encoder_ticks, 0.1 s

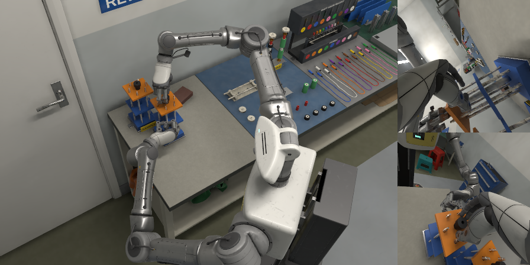R joints 98 80 -86 92 143 -77 -69, 594 -326 250, 0 0 -100, -13 99 0, 38, tips 14 24 134, 26 78 135, 7 79 136, -11 43 71. L joints 53 13 -46 96 103 -41 -131, 566 -270 157, 42 -90 -9, 90 43 0, 9, tips 17 -33 122, 18 -69 124, 7 -46 80, -11 -43 71. Torso joints 640. Base. Camera 58 633 1362, 23 -58 -78, -92 -38 1
3162,2953,1065,3098,3677,1175,1259,38,14,24,134,26,78,135,7,79,136,-11,43,71,2652,2197,1530,3144,3215,1578,553,9,17,-33,122,18,-69,124,7,-46,80,-11,-43,71,640,0,0,2048

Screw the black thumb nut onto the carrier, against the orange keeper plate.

3164,2953,1065,3097,3678,1173,1260,38,14,24,134,26,77,135,7,79,136,-11,43,71,2670,2170,1532,3100,3221,1575,537,8,17,-32,122,18,-68,124,6,-47,80,-11,-43,71,638,0,0,2048
